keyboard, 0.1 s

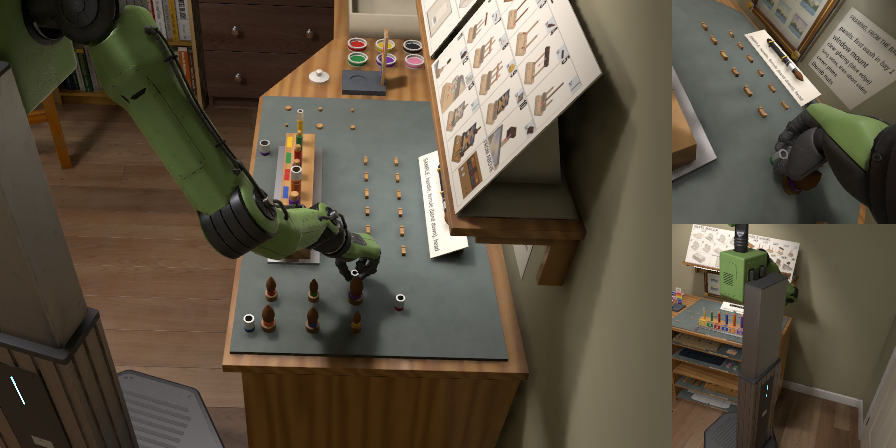R 81 1112 991, 0 100 0, 88 0 48, 9, tips 16 34 124, 24 58 125, 6 57 125, -10 41 61. Base. Camera 1972, 3 70 71, 100 -4 0

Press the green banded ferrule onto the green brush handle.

> r1 x9 thumb 0 1 -1
